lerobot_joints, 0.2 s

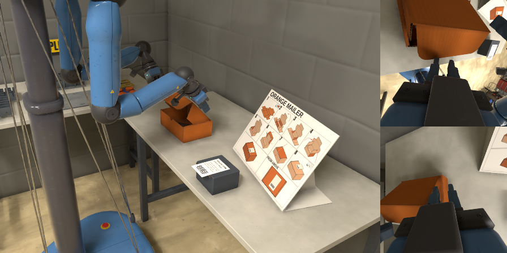R joints -7 -12 119 11 -69 5, 482 -132 174, 59 24 -77, 10 -97 -23, 24. L joints -10 -12 124 28 -96 11, 376 60 178, 14 -49 -86, -14 -87 47, 24. Torso joints 786. Base. Camera -253 -1206 725, 47 76 -44, 86 -52 3
{"right_j1.pos": -6.5, "right_j2.pos": -12.4, "right_j3.pos": 119.3, "right_j4.pos": 10.6, "right_j5.pos": -68.7, "right_j6.pos": 4.9, "right_grip.pos": 25, "left_j1.pos": -9.9, "left_j2.pos": -12.3, "left_j3.pos": 123.6, "left_j4.pos": 27.5, "left_j5.pos": -95.9, "left_j6.pos": 10.6, "left_grip.pos": 25, "t1.pos": 786.3, "forward.pos": 0.0, "left.pos": 0.0, "turn_left.pos": 0.0}

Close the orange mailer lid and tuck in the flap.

{"right_j1.pos": -8.9, "right_j2.pos": 0.9, "right_j3.pos": 109.6, "right_j4.pos": 15.4, "right_j5.pos": -83.6, "right_j6.pos": 9.4, "right_grip.pos": 25, "left_j1.pos": -9.8, "left_j2.pos": -12.3, "left_j3.pos": 123.6, "left_j4.pos": 27.6, "left_j5.pos": -95.9, "left_j6.pos": 10.5, "left_grip.pos": 25, "t1.pos": 786.4, "forward.pos": 0.0, "left.pos": 0.0, "turn_left.pos": 0.0}
